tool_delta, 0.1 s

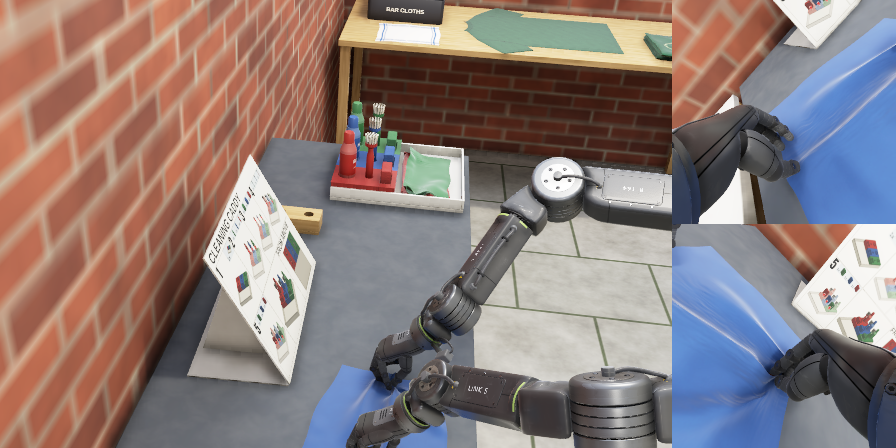R 144 983 1124, 0 100 0, -98 0 20, 0, tips 11 35 102, 21 40 105, 4 50 104, -9 36 47, -18 35 43. L 104 969 930, 0 100 0, 98 0 -19, 24, tips 12 -22 105, 22 -61 107, 4 -57 106, -8 -35 50, -18 -34 45. Base. Camera 996, 2 50 87, 100 -4 0

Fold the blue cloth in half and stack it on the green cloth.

R499499501500500500500t505522489i494486493m501489494r500500500l500500500 L502500497500500500532t500518498i500488499m501483499r500501505l500501502 B500500500
